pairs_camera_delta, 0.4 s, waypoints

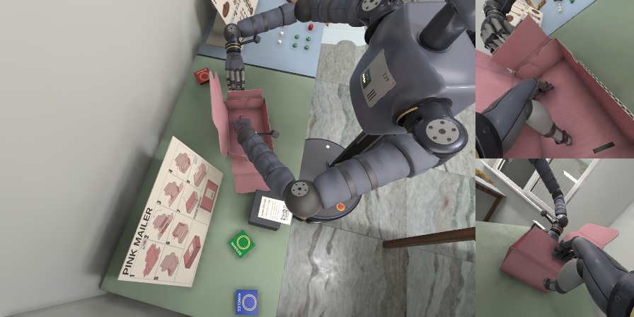R 9 -297 1061, 5 84 53, 8 53 -84, 52, tips 15 14 124, 22 80 126, 4 80 126, -12 81 122, -27 83 109. L 34 -97 1081, -2 37 93, 9 93 -36, 96, tips 15 15 122, 21 -106 124, 1 -116 124, -12 -107 122, -28 -104 102. Base. Camera 973, 1 -39 -92

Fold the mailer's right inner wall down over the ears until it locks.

R: position x=+0 y=+44 z=+11 rotation rx=-4.5 ry=+0.5 rz=-0.3 grip=+1 thumb thumb_x=+0 thumb_y=+1 thumb_z=+0 index index_x=-1 index_y=+1 index_z=+0 middle middle_x=+0 middle_y=+0 middle_z=-1 ring ring_x=+0 ring_y=+0 ring_z=+0 | L: position x=+2 y=+10 z=+17 rotation rx=-1.0 ry=+1.0 rz=-0.3 grip=-1 thumb thumb_x=-1 thumb_y=-7 thumb_z=+1 index index_x=+0 index_y=+1 index_z=+0 middle middle_x=+2 middle_y=+13 middle_z=+3 ring ring_x=+0 ring_y=+0 ring_z=-1 little little_x=+0 little_y=+0 little_z=+0 | base forward=+0 left=+0 turn_left=+0.0
